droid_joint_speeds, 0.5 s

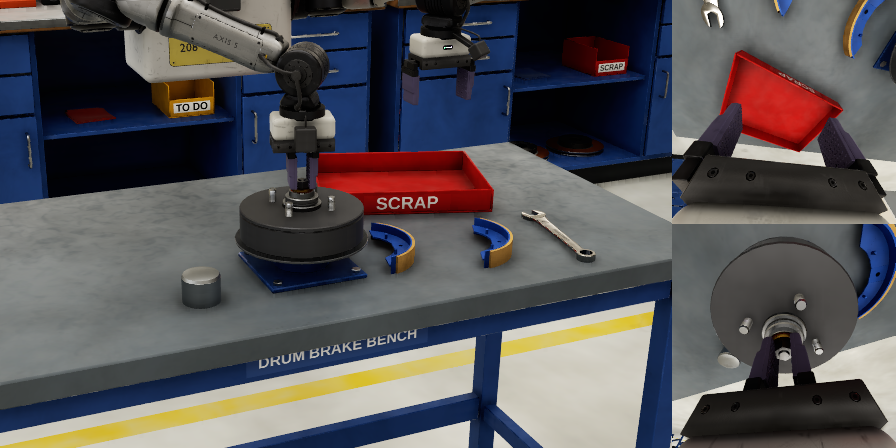R joints 105 11 -119 75 112 -69 71, 599 -41 150, 0 0 -100, 25 97 0, 18. L joints 103 56 -97 114 98 -90 58, 470 268 227, 0 0 -100, 0 -100 0, 94. Torso joints 310. Base. Camera 2049 -641 682, -85 39 -36, 41 91 1

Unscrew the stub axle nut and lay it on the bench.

[-0.11, 0.06, 0.20, 0.01, -0.17, -0.12, -2.15, 1.00, 0.00, 0.00, 0.00, 0.00, 0.00, 0.00, 0.00, 0.00, -0.001, 0.000, 0.000, 0.000]
